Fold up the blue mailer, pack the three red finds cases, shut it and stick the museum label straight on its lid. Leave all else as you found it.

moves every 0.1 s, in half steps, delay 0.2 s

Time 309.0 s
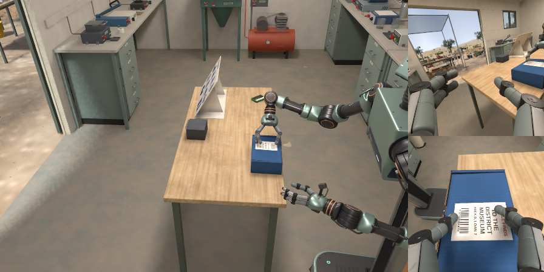C534 R573759620488574434401497514071t500459645i512541647m488553646e651727624 L572731499424500565563527573065t500542645i512460647m488459646e690742434

R493494498502508512500m500496500
R494502499
R500508500
R502510499
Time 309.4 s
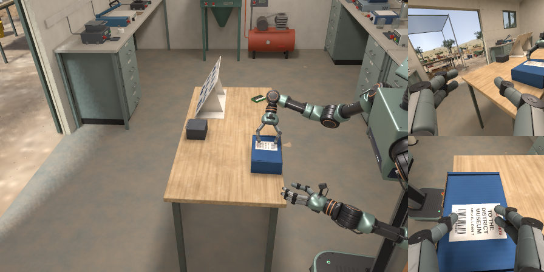C534 R571758620480574436402490519066t500458645i512541647m488541647e654728625 L572732499424500565563527573065t500542645i512460647m488459646e690742434

R502510499
R502510499
R502510499
R502508499
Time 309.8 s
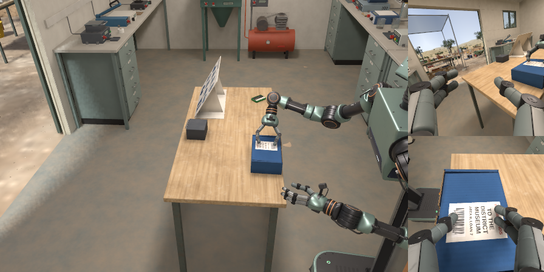C534 R571760620480574435402490518066t500458645i512541647m488541646e654728624 L572732499424500565563527573065t500542645i512460647m488459646e690742434

R502512499500500500500
R502514499
R502512499t500499500m500500501
hold
